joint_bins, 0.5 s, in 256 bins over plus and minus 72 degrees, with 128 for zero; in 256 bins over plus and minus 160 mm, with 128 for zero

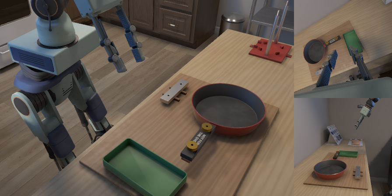R joints -27 -3 -60 118 16 37 156, 460 -224 311, 50 -8 -86, -32 -94 -10, 46. Torso joints 400. Camera 763 -743 642, -35 72 -60, 90 45 1

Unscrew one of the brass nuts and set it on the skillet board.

152 187 142 86 164 167 122 85 128
